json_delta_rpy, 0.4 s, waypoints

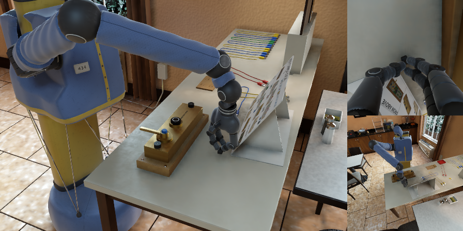R 822 72 47, -15 17 -97, -98 6 16, 0, tips 0 -10 176, 15 12 179, -15 8 177. Base. Camera 1393 -814 816, -58 63 -52, 74 67 -1

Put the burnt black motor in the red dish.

{"arm": {"position": {"x": -7.0, "y": -1.6, "z": 115.3}, "thumb": {"thumb_x": 0.0, "thumb_y": 1.8, "thumb_z": -1.4}, "index": {"index_x": 0.0, "index_y": -4.2, "index_z": -2.3}, "middle": {"middle_x": 0.0, "middle_y": 0.2, "middle_z": -0.9}}}
